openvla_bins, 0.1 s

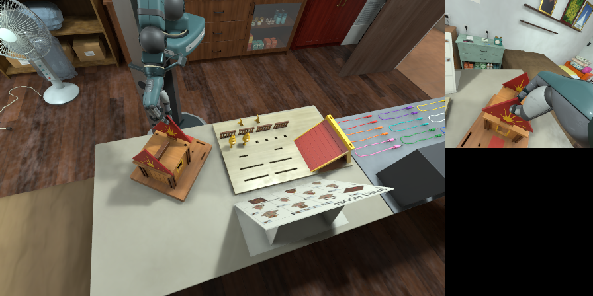R -184 -94 668, 27 67 69, -43 73 -54, 0, tips 15 37 124, 16 53 125, 7 45 63. Base. Camera 1588, 8 -54 -84

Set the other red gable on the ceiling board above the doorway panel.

128 128 128 128 128 128 0 128 128 128 128 128 128 128 128 128 128 128 128
